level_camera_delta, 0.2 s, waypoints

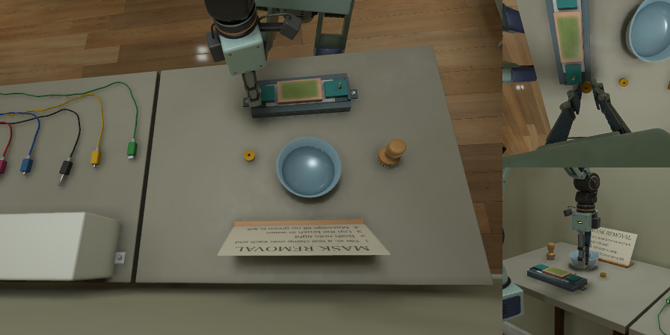R -68 502 339, -1 100 0, 22 0 -98, 24. Base. Camera 594, -13 94 32, 99 14 0

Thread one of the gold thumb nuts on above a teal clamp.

R509493520500456499492 B500500500
